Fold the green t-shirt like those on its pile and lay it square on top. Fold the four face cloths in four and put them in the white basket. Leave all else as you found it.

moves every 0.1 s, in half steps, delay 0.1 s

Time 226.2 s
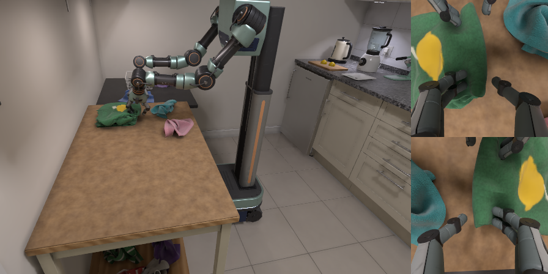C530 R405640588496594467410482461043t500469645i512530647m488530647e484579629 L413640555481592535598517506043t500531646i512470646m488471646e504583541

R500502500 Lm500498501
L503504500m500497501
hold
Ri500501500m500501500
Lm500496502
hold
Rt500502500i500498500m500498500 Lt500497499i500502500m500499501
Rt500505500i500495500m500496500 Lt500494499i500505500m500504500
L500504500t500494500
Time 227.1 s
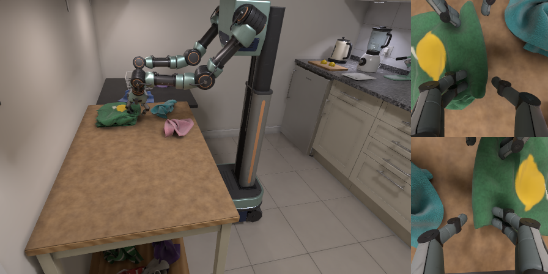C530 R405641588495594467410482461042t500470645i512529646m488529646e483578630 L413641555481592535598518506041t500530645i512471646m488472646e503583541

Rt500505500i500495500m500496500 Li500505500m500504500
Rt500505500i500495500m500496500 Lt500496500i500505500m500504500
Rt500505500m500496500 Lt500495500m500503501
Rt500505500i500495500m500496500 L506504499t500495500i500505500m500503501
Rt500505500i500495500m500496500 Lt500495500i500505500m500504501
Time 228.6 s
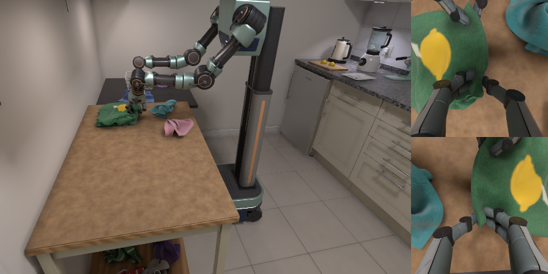C530 R404641588495594467410482461008t500490646i512514648m488517647e483578629 L412640555481592535598518506011t500509646i512487648m488475646e503582541

Rt500502499i500495499m500493499 Li500504498m500500501
R503502500t500506497i500494497m500495498 Lt500495498i500507497m500503500
Rt500516492i500485494m500487495 Lt500485492i500515493m500512497
R503502500t500525486i500478490m500480491 Lt500476486i500523490m500520494
Rt500528483i500475488m500477489 Lt500474483i500526487m500522492
Rm500478490
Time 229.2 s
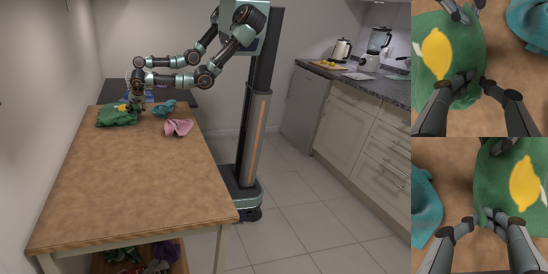C530 R404641587495594467410482461003t500493645i512513648m488514647e483578629 L412640555481592535598518506004t500505645i512487648m488479645e503582541

R503502500t500526484
L506506499t500476485m500517494
hold
R500502500 L504504498
hold
L504506498
R500502500
L502504497
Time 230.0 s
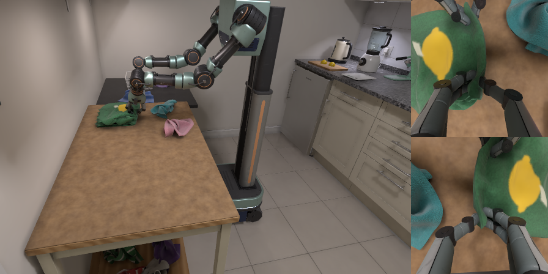C530 R404641587495594467410482461002t500494645i512513647m488513646e483578629 L412640555481592535598518506003t500505644i512487648m488481645e502582541

R498502499
L501506498
hold
R498502499
hold
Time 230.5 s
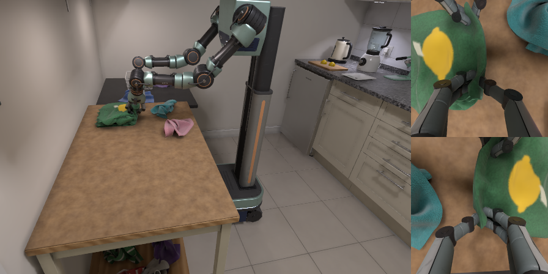C530 R404641587496594467410482461002t500493645i512513647m488513646e482578629 L411640555481592535598518506003t500505644i512487648m488482645e502581540

L502506497
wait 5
R496496499502500501500 L500498497498498499500
R491486499502502501500 L496490495496496499500
R490476497502504504500 L492480494493496500500
R487468498502504504500 L488472493490496500500
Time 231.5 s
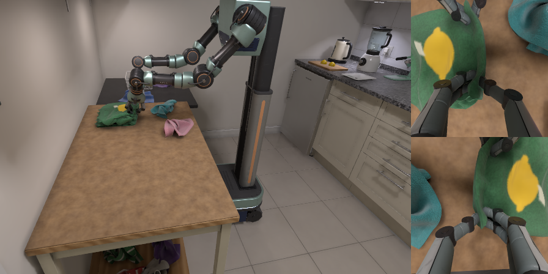C530 R403640587495595468409482461002t500494645i512513648m488513646e482577629 L411640554481592534598518507003t500505644i512487648m488482645e501581541

R487464498502504504500 L489466495492496501500
R487462498 L488464496493496502500
R487464498500502503500 L488466496494498501500
R485464497501500506500 L485466497494500501500
R485466497 L485466497495500504500
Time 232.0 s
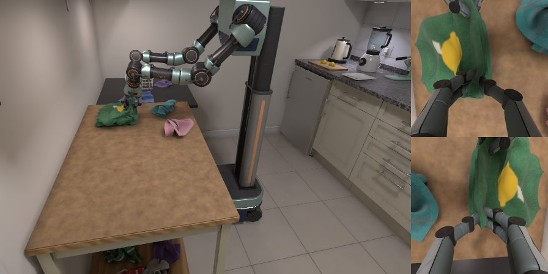C530 R399631586491595469409480464002t500494645i512513648m488513646e480575628 L407631553479594526598519509003t500505644i512487648m488482645e499579543

R485466497500500503500 L486468495495500504500
R485464497 L485466497496500502500
R486468495500500503500 L485466497496498502500
R489474495 L490474497496498502500
R494482498 L493480500
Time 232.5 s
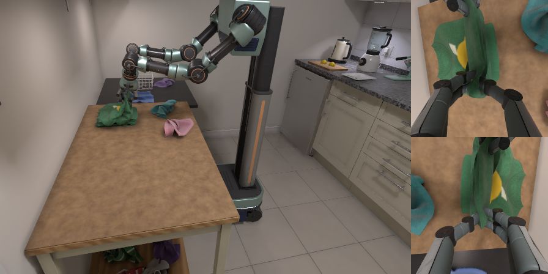C530 R394622585488595470410477464002t500494645i512513648m488513646e477571626 L402623551477595522597522509003t500505644i512487648m488482645e495576543

R498490499502500501500 L497488500499500502500
hold
R503496500
hold
hold
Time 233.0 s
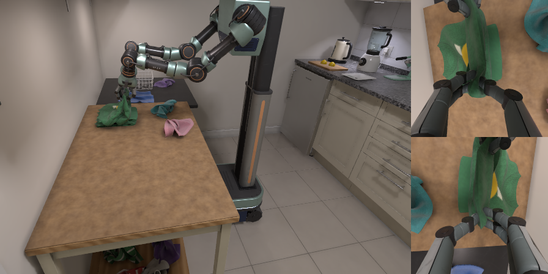C530 R392620584488595471410477464002t500494645i512513648m488513646e476570626 L400620551476595521597523509003t500505644i512487648m488482645e494575544

hold
hold
L504498501
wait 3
R497490500 L496490499
R491480499 L490480497
R484468498499502502500 L484468495497502500500
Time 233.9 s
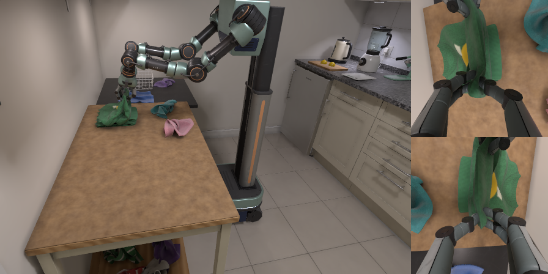C530 R392619584488595471410477464002t500494645i512513648m488513646e475570626 L400620551476595521597523509003t500505644i512487648m488482645e494574544

R481462496 L479460495496502502500
R479456495 L479454495498500503500
R481454496500500503500 L479454495498500503500
R482454497 L479454495496500502500
R484454495 L482454494
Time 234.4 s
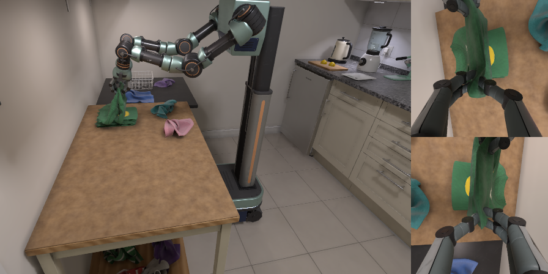C530 R386610583486595471410476465002t500494645i512513648m488513646e470563625 L394610550474595519597525507003t500505644i512487648m488482645e488568542

R482454497 L484452495499500502500
R482454497 L484454495498500503500
R484452495500500503500 L484452495
R485452497 L485452497499500502500
R490452497499500502500 L490452497499500502500
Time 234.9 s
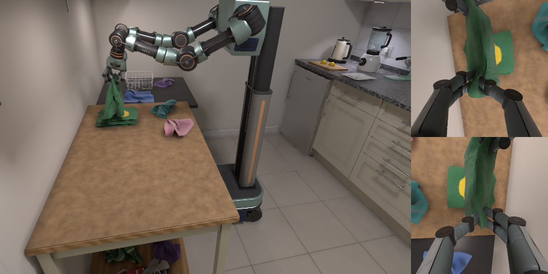C530 R380597582485595471410475465002t500494645i512513648m488513646e464553625 L388598548473595517596526507003t500504644i512487648m488482645e482560541

R496450499496500502500 L494452498499500504500
R505448504488500506500 L504450501504498515500
R512452507480502510500 L513452502509498521500
R518464506480500510500 L518462503509500519500
R516474505487500508500 L516472502505500514500
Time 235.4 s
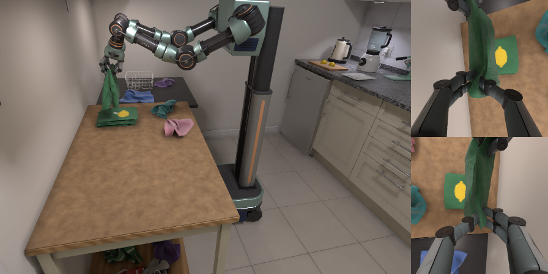C530 R379585582481591463411468468002t500494645i512513648m488513646e464554626 L387585548463591520593536509003t500504644i512487648m488482645e483561541

R509486501493500502500 L510488500502500507500
hold
L500498500
hold
hold
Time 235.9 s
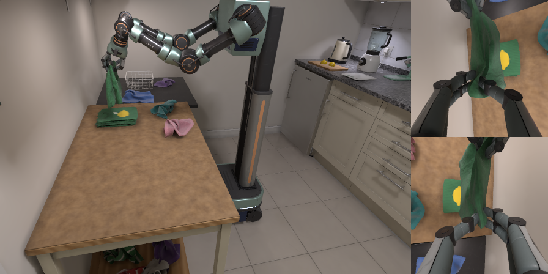C530 R381581582478588457412464470002t500494645i512513648m488513646e466558627 L388581548458588522591541510003t500504644i512487648m488482645e485564542

hold
R506496502
L504496501
hold
hold
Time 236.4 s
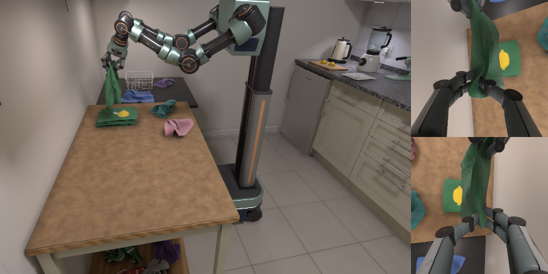C530 R381581582478588457412463470002t500494645i512513648m488513646e466558627 L389581549458588522591541510003t500504644i512487648m488482645e485564542

hold
hold
hold
hold
hold
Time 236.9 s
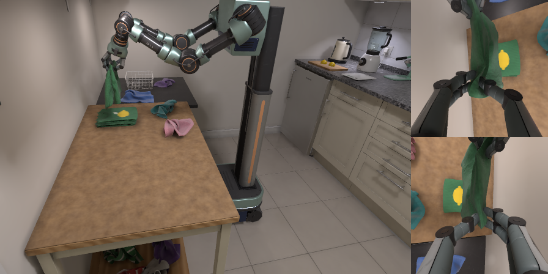C530 R381581582478588457412463470002t500494645i512513648m488513646e466558627 L389581549458588522591541510003t500504644i512487648m488482645e485564542

B499501500
B496504500
B492509501
B487514502
B482519502
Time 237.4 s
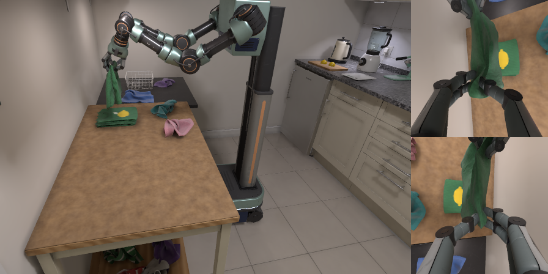C530 R382581581479588457412464470002t500494645i512513648m488513646e468558626 L390581547458588521591541510003t500504644i512487648m488482645e487564540

B477524503
B473529504
B470533504
B467537504
R503498500 B462541505
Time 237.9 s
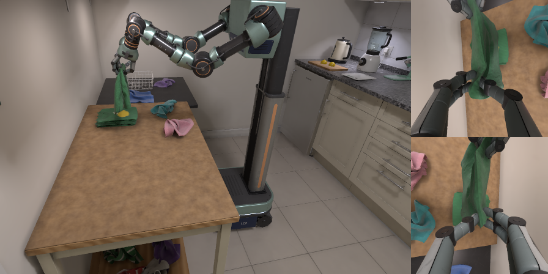C530 R399581567479588457412463469002t500494645i512513648m488513646e483558613 L407581534458588521591541511003t500504644i512487648m488482645e503564528

B459544505
B457547506
B455549506
B452551506
B451552506
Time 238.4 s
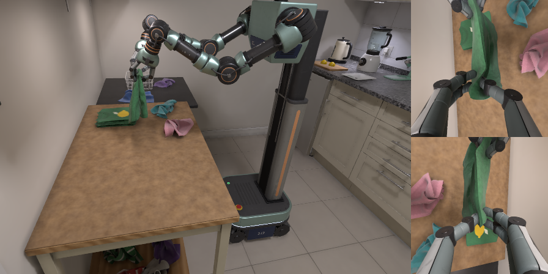C530 R426581543480588457413463467002t500494645i512513648m488513646e509558591 L434581510457588520590541513003t500504644i512487648m488482645e531564506

B452551507
B451553507
B453551506
B454550506
B455549506
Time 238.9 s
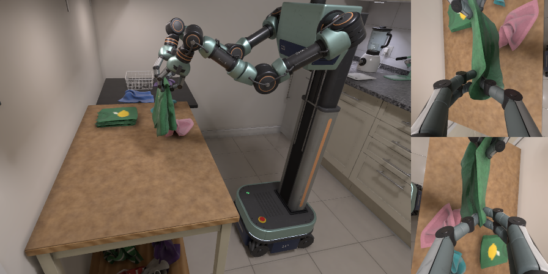C530 R459581516481588456414463465002t500494645i512513648m488513646e541558566 L468581483457588519590541515003t500504644i512487648m488482645e565564482

B456547505
B459544505
B461542505
B464539505
B467536505
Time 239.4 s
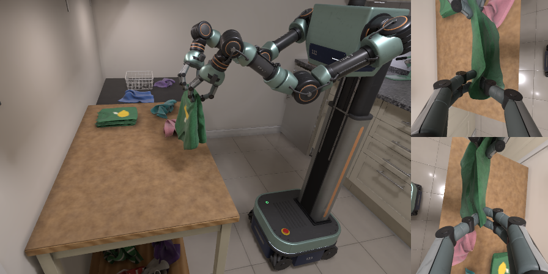C530 R488581493481588456415463463002t500494645i512513648m488513646e569558545 L499581460456588519590541517003t500504644i512487648m488482645e595564461

B472530504
B476526503
B480522502
B485517502
B490511502
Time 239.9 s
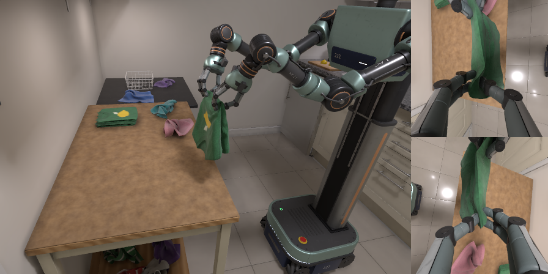C530 R508581478482588456415463462002t500494645i512513648m488513646e587558531 L518581445456588518589541518003t500504644i512487648m488482645e615564448

B494506501
hold
hold
hold
hold
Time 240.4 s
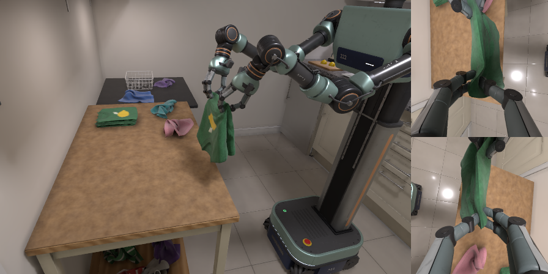C530 R511581475482588456415463461002t500494645i512513648m488513646e591558529 L522581443456588518589541519003t500504644i512487648m488482645e618564445

hold
hold
hold
hold
hold
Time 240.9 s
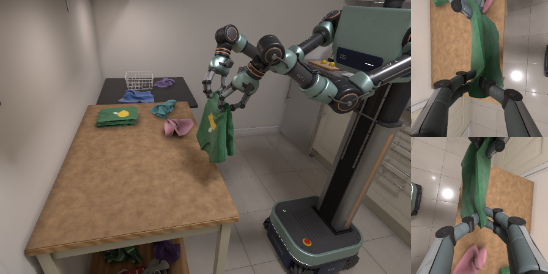C530 R511581475482588455415463461002t500494645i512513648m488513646e591558529 L522581443456588518589541519003t500504644i512487648m488482645e619564445

hold
hold
hold
hold
hold
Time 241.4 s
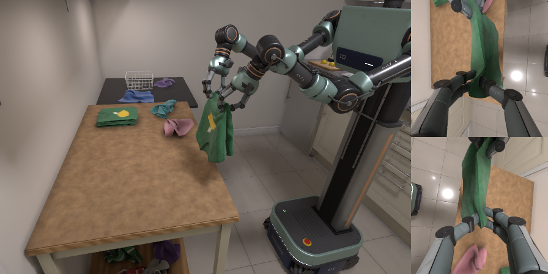C530 R511581475482588455415463461002t500494645i512513648m488513646e591558529 L522581443456588518589541519003t500504644i512487648m488482645e618564445

hold
hold
hold
R509504504503500500500 L506504505500502497500
R516512509505502496500 L513512509499502494500
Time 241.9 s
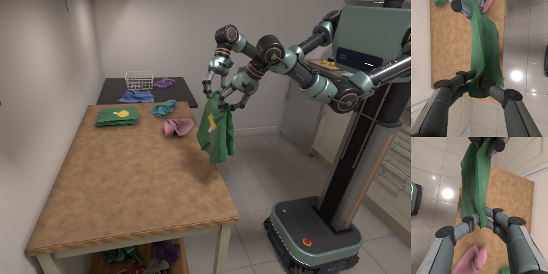C530 R511581476482588456415464461002t500494645i512513648m488513646e591558529 L522581443456588518590541518003t500504644i512487648m488482645e619564445

R522518514508502496500 L518518513500504490500
R527522517511502495500 L520524517499506487500
R529530518512504494500 L521528518498506486500
R528528516512504494500 L524530515498504486500
R529530514512504494500 L525530513498504486500
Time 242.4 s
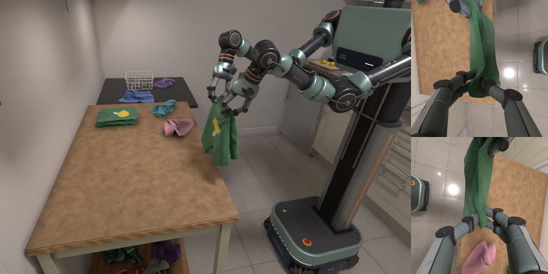C530 R517588480486592464413471461002t500494645i512513648m488513646e595562528 L527588447467593518594531514003t500504644i512487648m488482645e619565447

R529530511512504494500 L525532510499506487500
R529532511508502493500 L526532509503504490500
R527532510502500494500 L527532507506502492500
R527536510499498492500 L527534507508502493500
R526536509499498492500 L527536507508502493500
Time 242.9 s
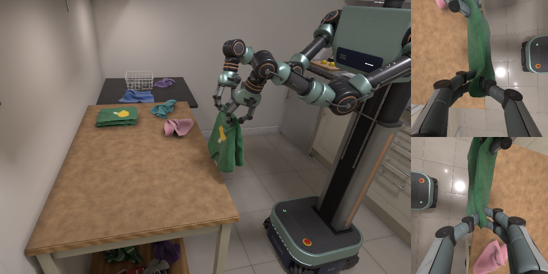C530 R525598483491595470410479461002t500494645i512513648m488513646e600568527 L533598449477595522597521511003t500505644i512487648m488483645e621567449

R524534508498498493500 L525534506506502495500
R525532506498498493500 L525532506506502495500
R521526505498500493500 L522526504506502495500
R515518503498500496500 L516518502
R509508501 L509508501501500498500
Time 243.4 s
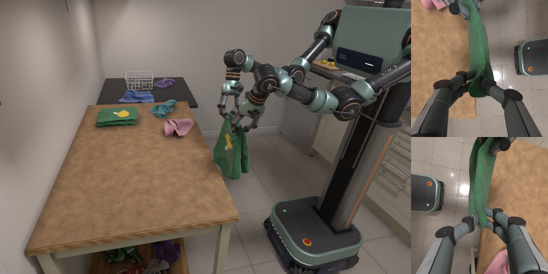C530 R530607484498595468410484460002t500494645i512513648m488513646e604573529 L539607451483594528598515511003t500505644i512487648m488483645e625573448

hold
hold
hold
hold
hold
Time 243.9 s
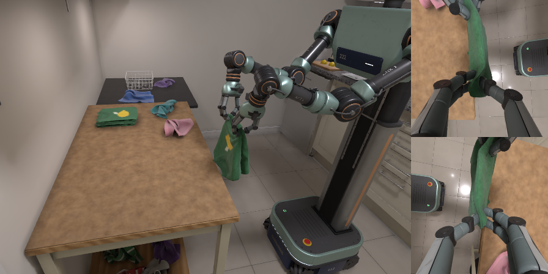C530 R531608484498595468410485460002t500494645i512513648m488513646e604574530 L540608451483594528598514511003t500505644i512487648m488483645e626573448

R500498500 L501498498
hold
hold
L502498501
R503498500
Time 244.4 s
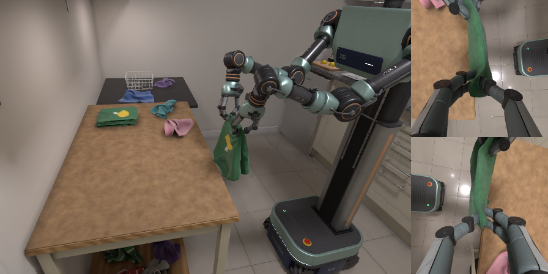C530 R531608484498595468410485460002t500494645i512513648m488513646e604574529 L540608451483594528598514511003t500505644i512487648m488483645e626573448

hold
R503500500 L503498500
R502508501e496508502 L503508500e497506498
R502524501e496524502 L503524500e497524498
R502538501e496536502 L502538501e497536498
R502540501e497538500 L502542501e497538498
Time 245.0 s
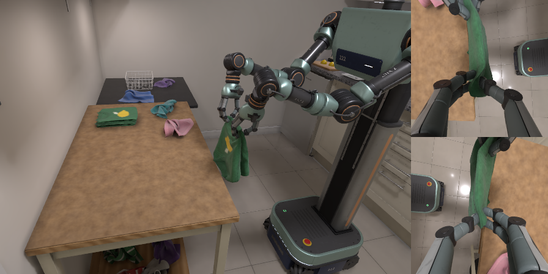C530 R531611484498595468410485460002t500494645i512513648m488513646e604576529 L540611451483594528598514511003t500505644i512487648m488483645e626576448

R502534501e497536500 L502536501e497536498
R504524501e496528499 L504524501e497528498
L503506500
R503498500
hold
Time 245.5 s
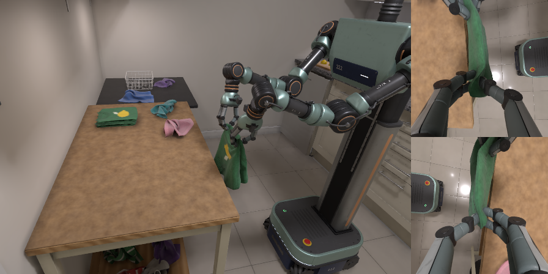C530 R531619484498595468410485460002t500494645i512513648m488513646e604585529 L539619451483594528598514511003t500505644i512487648m488483645e626584448

hold
hold
hold
hold
hold
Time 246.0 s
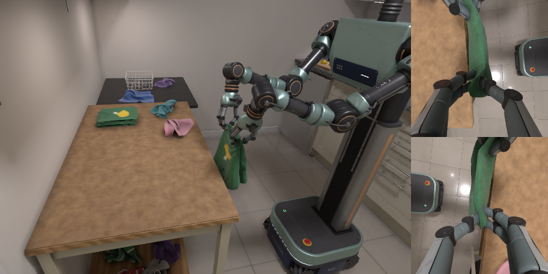C530 R531619484498595468410485460002t500494645i512513648m488513646e604585529 L539619451483594528598514511003t500505644i512487648m488483645e626584448

hold
hold
hold
hold
hold
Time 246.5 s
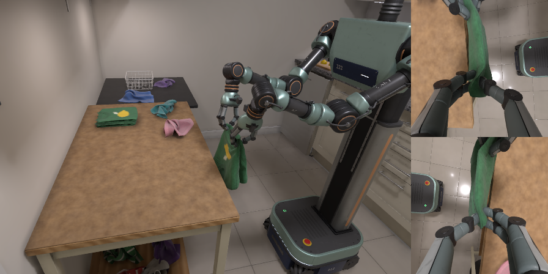C530 R531619484498595468410485460002t500494645i512513648m488513646e604585529 L539619451483594528598514511003t500505644i512487648m488483645e626584448

hold
hold
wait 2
B505500500
B514500500
B524500500
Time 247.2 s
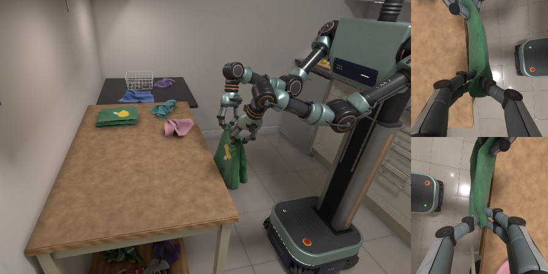C530 R530619484498595468410484460002t500494645i512513648m488513646e603585529 L539619451483594528598515511003t500505644i512487648m488483645e625584447

B533500500
B541500500
B548500500
B552500500
B555500500
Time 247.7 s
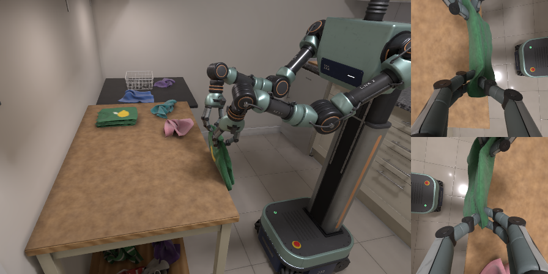C530 R511619479498595468410485460002t500494645i512513648m488513646e584584524 L520619445483594528598514511003t500505644i512487648m488483645e606584442

B556500500
B554500500
B551500500
B547500500
B538500500
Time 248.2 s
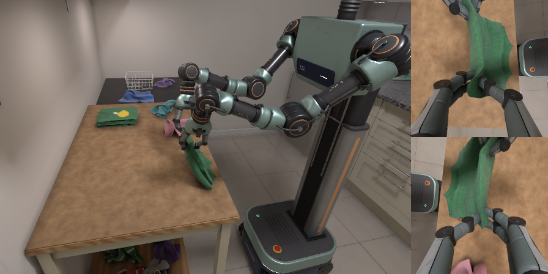C530 R482619471498595468410485460002t500494645i512513648m488513646e556585516 L491619438483594528598514511003t500505644i512487648m488483645e577584434

B531500499
B521500499
B511500500
hold
hold
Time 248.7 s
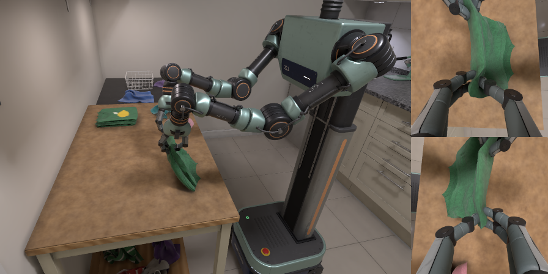C530 R467619467498595468410485460002t500494645i512513648m488513646e542585512 L476619434483594528598514511003t500505644i512487648m488483645e563584431

hold
hold
hold
R499500502
hold
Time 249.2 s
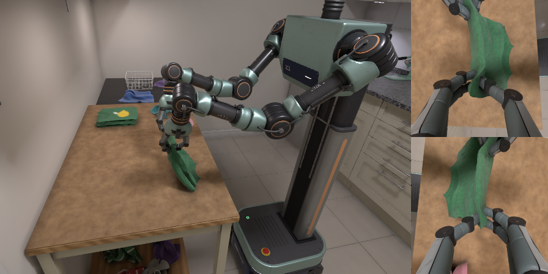C530 R468619467498595468410485460002t500494645i512513648m488513646e541585513 L477619434483594528598514511003t500505644i512487648m488483645e563584431

hold
hold
hold
hold
R496504499 L496504499
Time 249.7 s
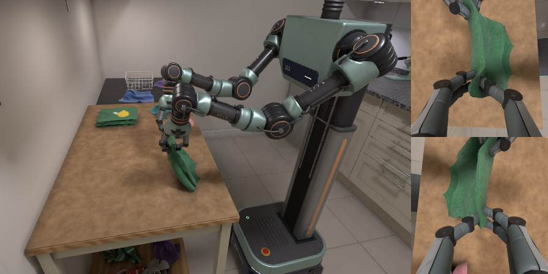C530 R468619467498595468410485460002t500494645i512513648m488513646e541585513 L477619434483594528598514511003t500505644i512487648m488483645e563584431

R491510499502500501500 L491510499497500500500
R485518497503500502500 L485518497494500501500
R482524494 L481522496493500502500
R479526495503500502500 L479526495
R479526495503502502500 L479526495494500501500
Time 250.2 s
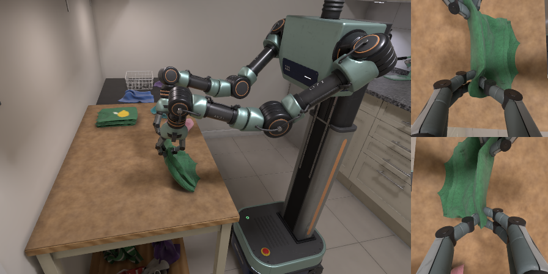C530 R464623466497595469410484460002t500494645i512513648m488513646e539583513 L473623433482595525598515511003t500505644i512487648m488483645e561582430

R479526495503502502500 L480526493493500502500
R481528496 L482526494
R482528497500500503500 L482528494497498500500
R482528494 L482528494497498500500
R482528494502500501500 L482528494
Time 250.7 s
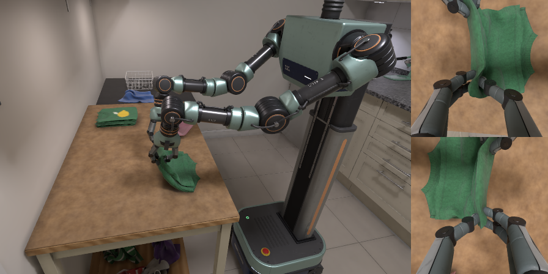C530 R458632465495596472410484460002t500494645i512513648m488513646e535578512 L467632432482596521598516510003t500505644i512487648m488483645e557577428

R482528494502500501500 L482528494498500503500
R484528495502500504500 L484528495496500505500
R485528497500500507500 L484528495495500506500
R485526497496502512500 L485526494496498509500
R485526497495502514500 L486526495496498512500
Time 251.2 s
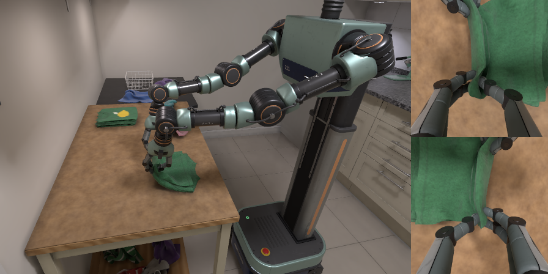C530 R452640463493596473410482460002t500494645i512513648m488513646e528568512 L461640430479596519598519510003t500505644i512487648m488483645e552569426

R490520500496502512500 L491522499496498512500
R493512500497502510500 L494514498497500510500
R499506502
R503498502500500503500
hold
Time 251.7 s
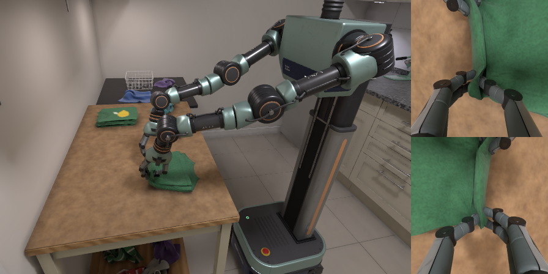C530 R448646462484594470412473462002t500494645i512513648m488513646e527567512 L457646429471594516595528511003t500504644i512487648m488483645e551567425

hold
R504496501499500502500
hold
R506496502
L509496501
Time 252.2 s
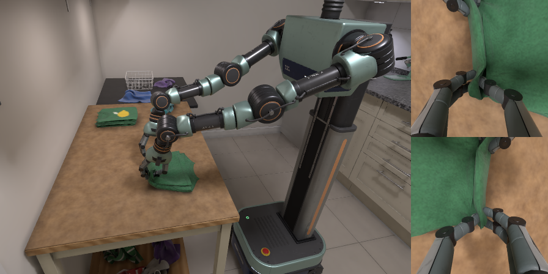C530 R448646462483594470412472462002t500494645i512513648m488513646e528569512 L457646429471594516595528511003t500504644i512487648m488483645e551567425

hold
hold
hold
R502496501t500525485i500476489m500480491 L503496500499498502500t500477485
Rt500515490i500484492m500488494 L500496500t500487491i500517492m500509497
